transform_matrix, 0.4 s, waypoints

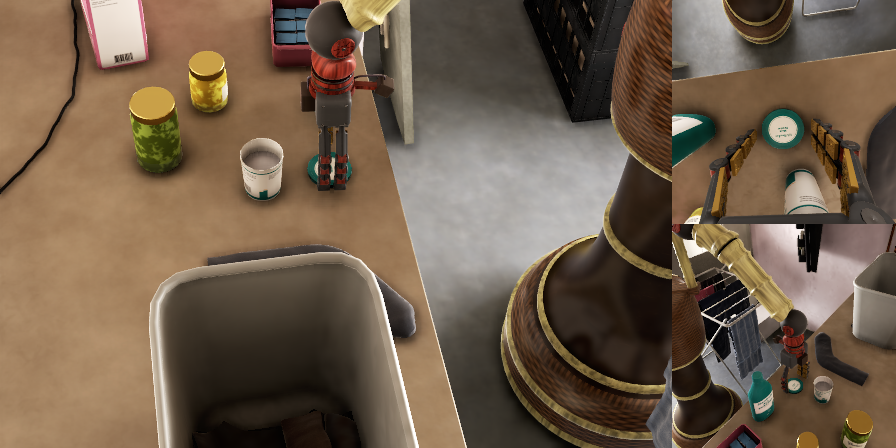R 452 594 977, 0 0 -100, -64 77 0, 87. Camera -212 1584 2343, 33 -51 -79, -82 -58 3
matrix: -0.767 -0.642 0.001 0.452 -0.642 0.767 0.001 0.594 -0.001 0.000 -1.000 0.977; gripper: 0.087

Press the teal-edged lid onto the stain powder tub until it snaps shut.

matrix: -0.767 -0.642 0.001 0.454 -0.642 0.767 -0.005 0.594 0.002 -0.004 -1.000 0.957
